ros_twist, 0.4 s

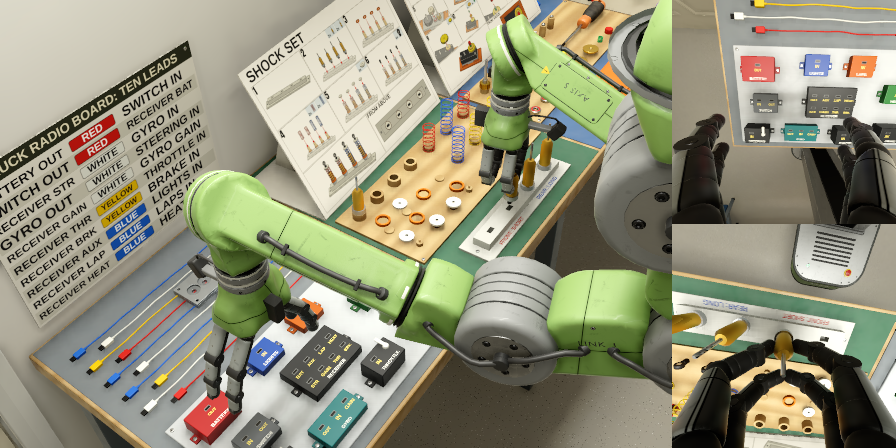R 423 -229 77, 1 0 -100, -19 98 0, 14, tips 19 -15 146, 18 15 146, -18 6 143, -18 -6 143. L 471 311 152, 0 0 -100, 0 -100 0, 126, tips 18 74 147, 18 -74 147, -18 -74 147, -18 74 147. Base. Camera 3 664 910, 49 -54 -69, -79 -61 -8

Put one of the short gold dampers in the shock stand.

right_twist: {linear: {x: 0.001, y: -0.001, z: -0.014}, angular: {x: 0.00, y: 0.00, z: 0.00}}
right_gripper: {position: 0.000}
right_thumb: {thumb_x: 0.000, thumb_y: 0.000, thumb_z: 0.000}
right_index: {index_x: 0.000, index_y: 0.000, index_z: 0.000}
right_middle: {middle_x: 0.000, middle_y: 0.000, middle_z: 0.000}
right_ring: {ring_x: 0.000, ring_y: 0.000, ring_z: 0.000}
left_twist: {linear: {x: 0.001, y: 0.000, z: -0.001}, angular: {x: 0.00, y: 0.00, z: 0.00}}
left_gripper: {position: 0.126}
left_thumb: {thumb_x: 0.000, thumb_y: 0.000, thumb_z: 0.000}
left_index: {index_x: 0.000, index_y: 0.000, index_z: 0.000}
left_middle: {middle_x: 0.000, middle_y: 0.000, middle_z: 0.000}
left_ring: {ring_x: 0.000, ring_y: 0.000, ring_z: 0.000}
cmd_vel: {linear: {x: 0.000, y: 0.000}, angular: {z: 0.000}}
